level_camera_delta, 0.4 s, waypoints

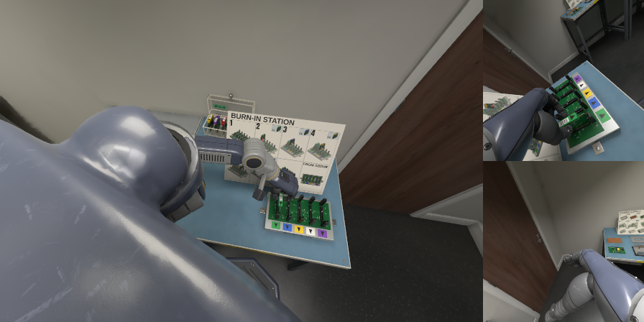R 555 136 -101, 7 66 74, 99 4 -14, 96, tips 15 -12 123, 21 106 124, 4 106 125, -13 107 122, -28 104 102. L 140 609 256, -1 100 -4, -99 0 15, 9, tips 15 -30 125, 15 -62 126, 7 -45 62, -10 -43 56, -22 -42 50. Base. Head 45 56. Camera 722, 0 83 56, 100 0 0

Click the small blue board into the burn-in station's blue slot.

R500500500 L499477500500499500501t500501500i499498500m500502508r500503506l501503505 E499500
